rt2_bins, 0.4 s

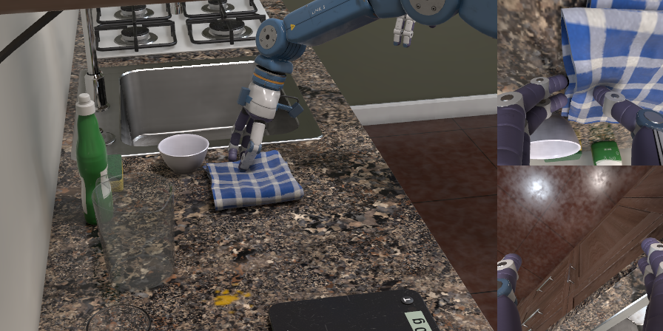R 660 -225 135, 0 0 -100, 0 100 0, 126, tips 0 -75 146, 12 74 147, -12 74 147. L 736 330 27, 15 35 -92, -76 64 12, 27, tips 0 23 146, 12 -22 147, -12 -22 147. Camera -115 1414 733, 54 -70 -46, -80 -60 -3

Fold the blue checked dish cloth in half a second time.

0 128 128 128 128 128 128 0 128 128 128 128 128 128 128 128 128 125 131 130 117 122 127 232 128 123 128 128 132 128 128 132 128
